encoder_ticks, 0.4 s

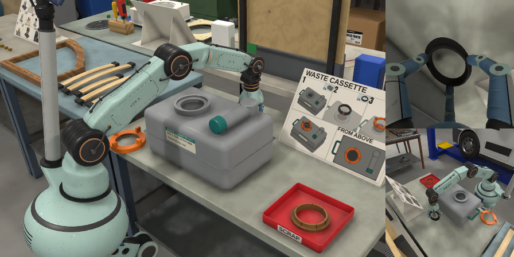R joints -2 46 56 0 66 51, 631 27 819, 1 1 -100, 65 -76 -1, 79, tips 0 -52 147, 38 21 146, -41 24 147. Torso joints 154. Base. Camera -276 -1124 1670, 42 75 -51, 85 -52 -7
2024,2568,2687,2052,2804,2629,79,0,-52,147,38,21,146,-41,24,147,154,0,0,2048

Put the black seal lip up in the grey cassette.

2024,2567,2683,2052,2811,2629,64,0,-45,147,30,17,144,-32,18,145,154,0,0,2048
